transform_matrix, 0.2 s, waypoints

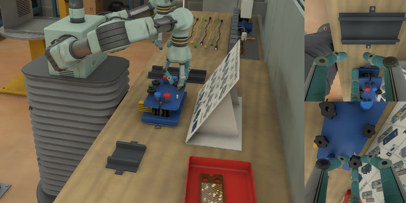R 503 -174 144, 0 0 -100, 100 -7 1, 30, tips 0 -23 146, 19 11 146, -20 11 146. L 369 164 175, 0 -1 -100, 86 51 0, 43, tips 0 29 147, 26 -15 146, -25 -15 146. Base. Camera 687 -1395 692, -20 87 -46, 97 23 1
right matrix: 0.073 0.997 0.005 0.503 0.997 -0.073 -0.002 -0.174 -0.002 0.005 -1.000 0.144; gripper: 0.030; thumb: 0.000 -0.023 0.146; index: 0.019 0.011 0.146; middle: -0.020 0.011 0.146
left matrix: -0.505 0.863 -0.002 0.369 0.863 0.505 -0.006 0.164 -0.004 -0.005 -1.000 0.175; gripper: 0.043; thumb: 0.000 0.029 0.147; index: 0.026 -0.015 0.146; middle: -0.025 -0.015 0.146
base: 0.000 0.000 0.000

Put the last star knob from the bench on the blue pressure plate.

right matrix: 0.073 0.997 0.005 0.505 0.997 -0.073 -0.003 -0.176 -0.003 0.005 -1.000 0.137; gripper: 0.014; thumb: 0.000 -0.015 0.143; index: 0.009 0.005 0.141; middle: -0.011 0.005 0.142
left matrix: -0.505 0.863 -0.002 0.369 0.863 0.505 -0.005 0.164 -0.003 -0.004 -1.000 0.175; gripper: 0.044; thumb: 0.000 0.030 0.147; middle: -0.026 -0.015 0.146
